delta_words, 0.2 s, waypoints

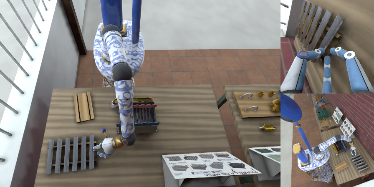R -183 1070 211, -70 71 -9, 70 71 10, 18, tips 0 -17 147, 15 8 147, -14 9 147. Base. Camera 1114, 5 87 48, 100 -6 0

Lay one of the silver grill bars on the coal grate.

R left 5 down 4 near 2 tipaway 0 open 1t500501501i501500500m500499500 B500500500
